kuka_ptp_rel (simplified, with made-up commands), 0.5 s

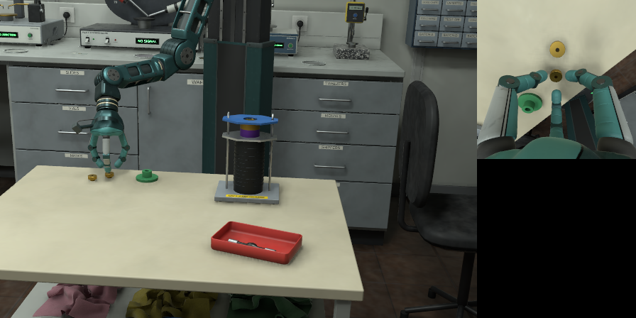R joints 17 18 68 34 -63 120, 519 -78 40, -1 0 -100, -83 -56 1, 36, tips 0 -26 152, 22 13 152, -23 13 153. Torso joints 713. Base. Camera 1868 1031 602, -85 -44 -30, -46 89 3

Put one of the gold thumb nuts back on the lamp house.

PTP_REL {A1 0.03, A2 0.90, A3 -5.52, A4 1.54, A5 3.78, A6 -3.07}
